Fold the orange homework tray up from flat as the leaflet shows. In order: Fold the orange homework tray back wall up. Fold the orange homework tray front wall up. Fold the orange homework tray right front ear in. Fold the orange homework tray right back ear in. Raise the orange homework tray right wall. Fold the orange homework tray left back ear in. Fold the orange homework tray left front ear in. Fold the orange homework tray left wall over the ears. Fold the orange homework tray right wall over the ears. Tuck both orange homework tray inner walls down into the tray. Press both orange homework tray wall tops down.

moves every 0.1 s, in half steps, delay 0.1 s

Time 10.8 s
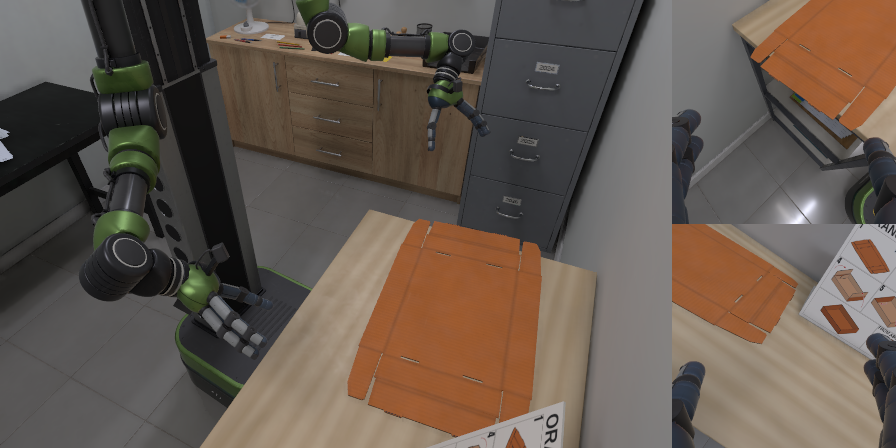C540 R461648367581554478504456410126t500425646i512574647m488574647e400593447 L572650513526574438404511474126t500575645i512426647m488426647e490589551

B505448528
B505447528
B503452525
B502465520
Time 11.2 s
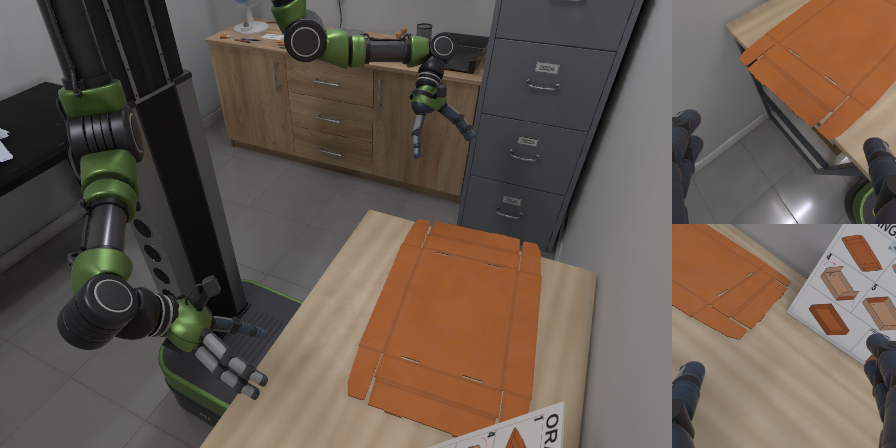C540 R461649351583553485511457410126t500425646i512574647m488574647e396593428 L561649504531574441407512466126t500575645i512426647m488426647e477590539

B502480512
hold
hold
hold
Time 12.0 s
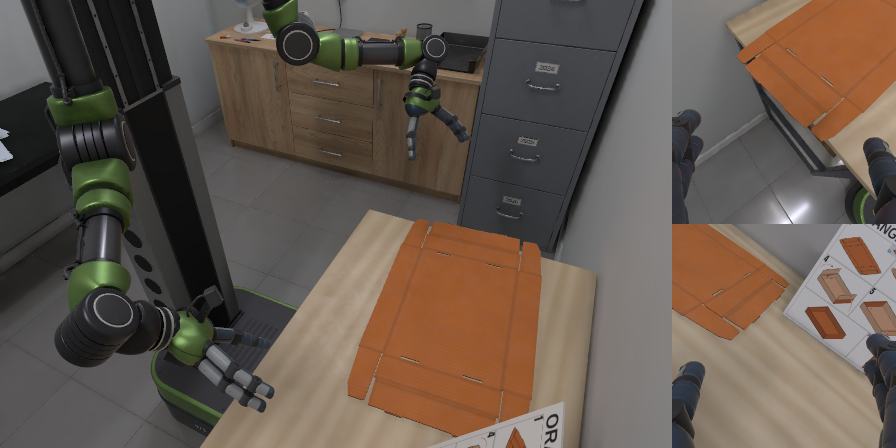C540 R463649347583554487514457411126t500425646i512574647m488574647e394593420 L558649504532574441408512463126t500575645i512426647m488426647e472589533

hold
hold
hold
hold
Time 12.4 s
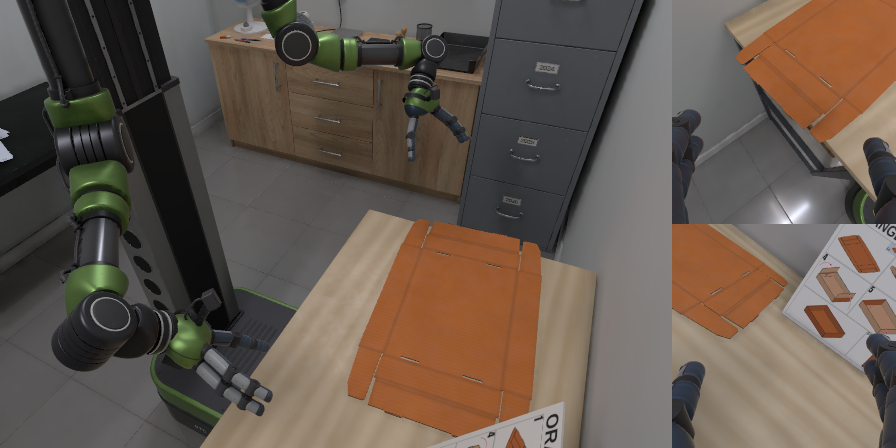C540 R463649347583554487514457411126t500425646i512574647m488574647e394593419 L558649503532574442408512464126t500575645i512426647m488426647e472589533

hold
hold
R514498492497500508500t500502500i500498500m500498500 L499498486508510493500t500497500i500503500m500503500
R532496487491498516500t500507503i500495502m500495502 L502500473514518486500t500493503i500506502m500506502
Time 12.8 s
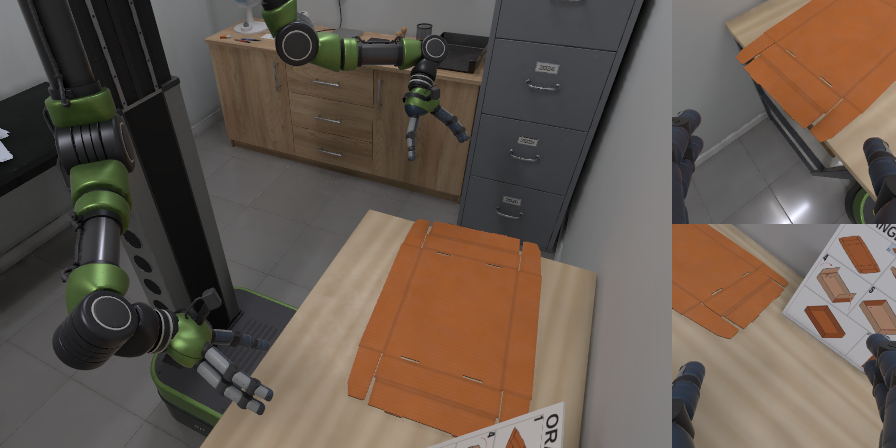C540 R463649347583554487514457411126t500425646i512574647m488574647e394593419 L558649503532574442408512464126t500575645i512426647m488426647e472589533

R550494485487498522500t500503500i500497500m500497500 L504502462520526479500t500497500i500503500m500503500
R556492484485498523500t500505501i500496501m500496501 L505502459521528477500t500495501i500504501m500504501
R559492487484498524500t500516504i500488503m500488503 L503498460523530476500t500484503i500512503m500512503
R560490489484498524500t500502499i500497499m500497499 L502496461523530476500t500498499i500503499m500503499
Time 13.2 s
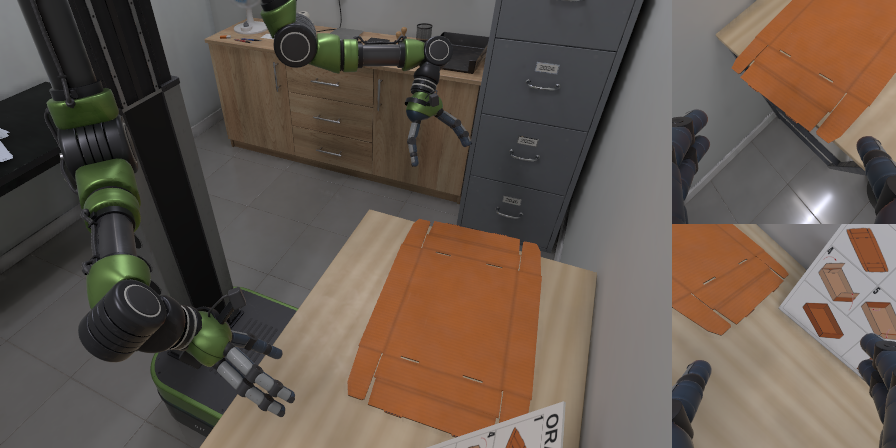C540 R470648344577562484520453414121t500431647i512569648m488569648e396593417 L559650498533577445406525478120t500569647i512431648m488431648e472589531

R562490495484498526500t500499498 L500494461521530477500t500500498
R562490499484500526500t500498496i500499497m500499497 L500494461522532479500t500504497i500498498m500498498
R566488504484500524500t500500498i500499499m500499499 L500492461522532479500t500499499i500502499m500502499
R566488508484500524500t500503499i500496499m500496499 L500490463522532479500t500496500i500504500m500504500
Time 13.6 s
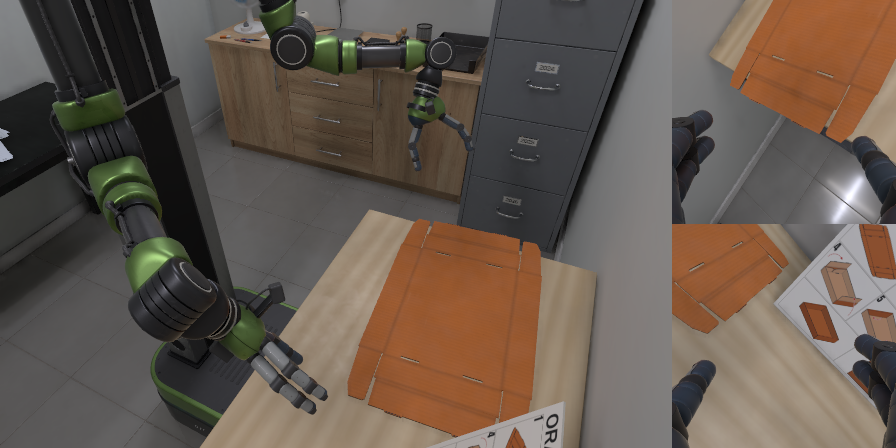C540 R480647343568571479527449418111t500435646i512563647m488563647e401592414 L559649491534579449408538498113t500565646i512435647m488435647e471590528

R568488514484500524500t500505500i500495500m500495500 L499490464521532477500t500496500i500504500m500504500
R566486519484500524500t500505500 L499488464521532477500t500496500i500504500m500504500
R566486525484500524500t500505500i500495500m500495500 L496486463521532477500t500496500i500504500m500504500
R563486529484500524500t500505500i500495500m500495500 L497484465520532479500t500496500i500504500m500504500
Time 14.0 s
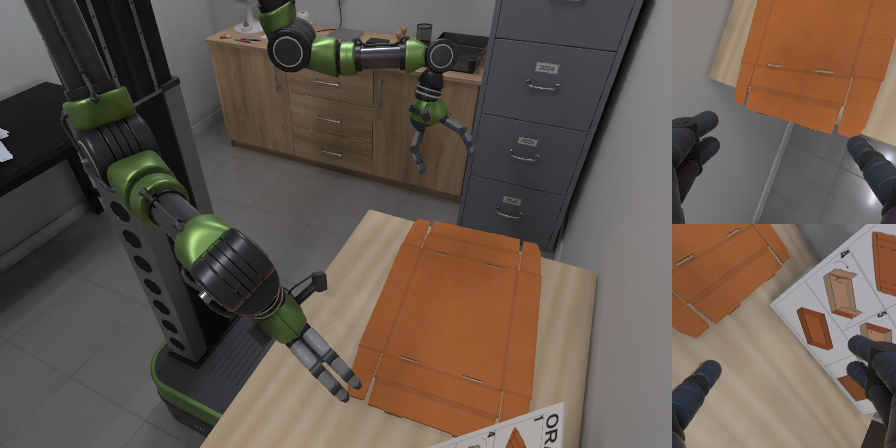C540 R491646345558577472535446423102t500440645i512559647m488559647e407591412 L559648485535581452415548519103t500561646i512440647m488440647e470590525

R563486535484500524500t500505500i500495500m500495500 L497484465520532479500t500496500i500504500m500504500
R560486538483500522500t500505500i500495500m500495500 L497482465520532479500t500496500i500504500m500504500
R558484544481500523500t500505500i500495500m500495500 L498480462521532477500t500496500i500504500m500504500
R554484545481500523500t500509500i500491500m500491500 L495478461521532477500t500492500i500508500m500508500
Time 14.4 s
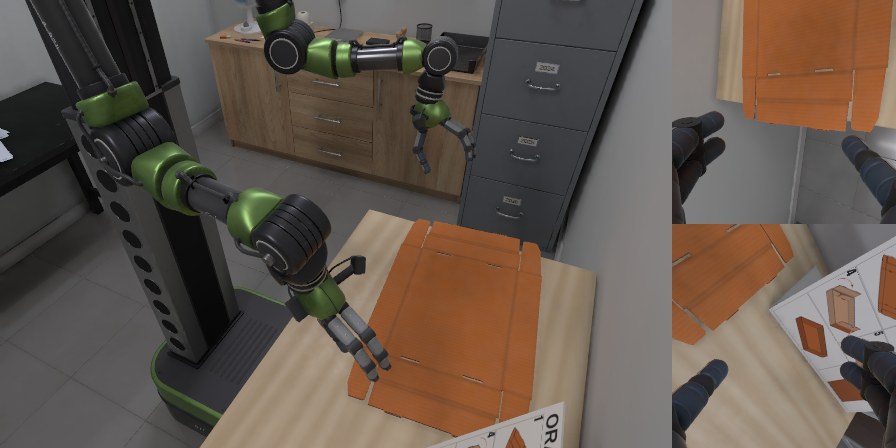C540 R501644350547581465542444428090t500446645i512553647m488553647e414589412 L559645479536582455426554540094t500556646i512445647m488445647e469590522

R550484551481500523500t500512500i500488500m500488500 L495476461521532477500t500489500i500511500m500511500
R545484549482502520500t500512500i500488500m500488500 L494478464520530479500t500489500i500511500m500511500
R532488537486502514500t500512500i500488500m500488500 L494482474514522486500t500489500i500511500m500511500
R517492521t500506500i500495500m500495500 Lt500489500i500512500m500512500
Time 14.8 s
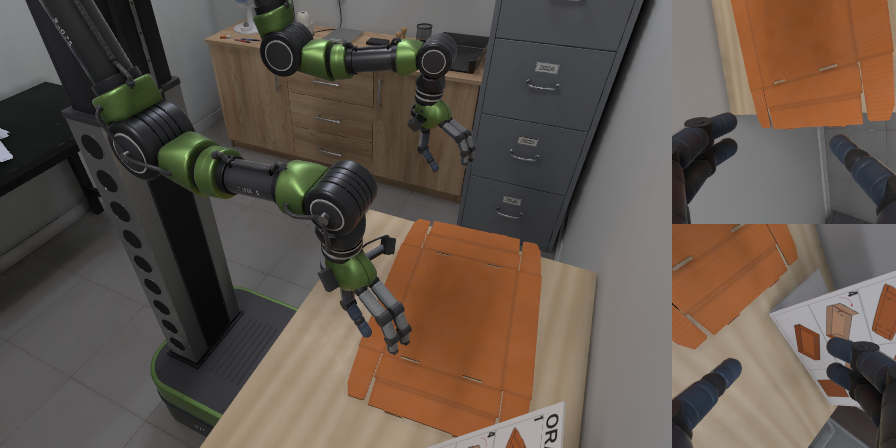C540 R509642357537582456548443434066t500458645i512541646m488541646e421587413 L559642473538582457442557558072t500545646i512456647m488456647e467590520

Rt500518497i500486498m500486498 Lt500496500i500504500m500504500
Rt500501500i500499500m500499500 L497498499t500484497i500513498m500513498
Rt500514497i500488498m500488498 Lt500498500i500501500m500501500
Rt500496501i500502501m500502501 Lt500485497i500512498m500512498
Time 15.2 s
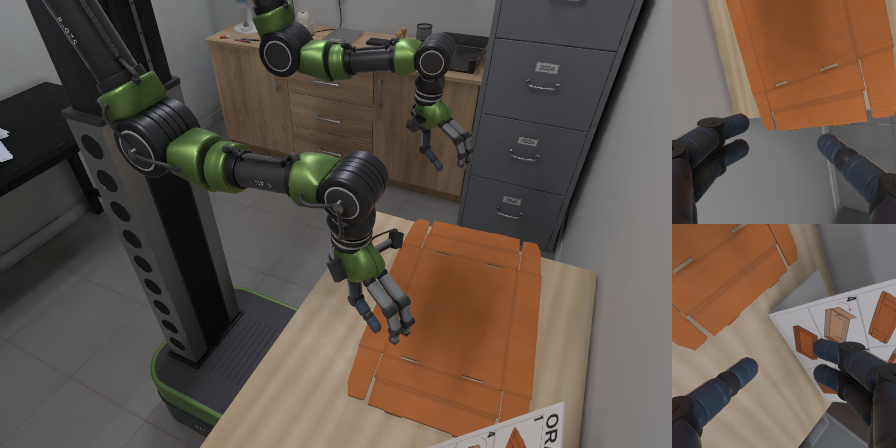C540 R510641358535582454549442435046t500469645i512532646m488532646e423586414 L559641472538582458445557561049t500533645i512467646m488467646e467590519

Rt500497501 Lt500503501i500499501m500499501
hold
R496498501 Li500496501m500496501
hold
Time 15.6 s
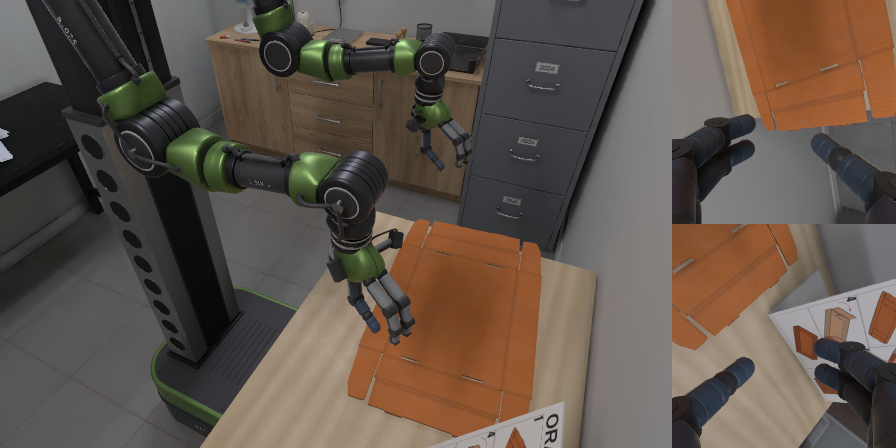C540 R510641358535582454549442435049t500467645i512532647m488532647e423586414 L559641472538582458445557561047t500532645i512468647m488468647e467590519

L497496503
hold
hold
L498498501
